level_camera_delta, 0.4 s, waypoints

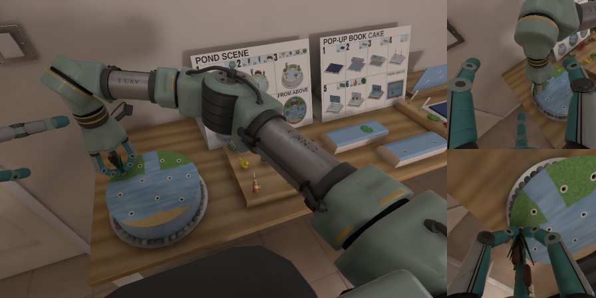R -260 437 357, 3 100 0, 63 -2 -78, 11, tips 0 -14 147, 10 5 147, -14 7 146. L -334 243 273, 19 46 86, 96 -28 -6, 142, tips 0 82 147, 71 -41 147, -71 -41 147. Base. Head -19 46. Camera 550, 0 72 69, 100 0 0

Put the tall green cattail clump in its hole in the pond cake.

R500511500500500500489t500510495i492495494m511494494 L500500500500500500500 B500500500
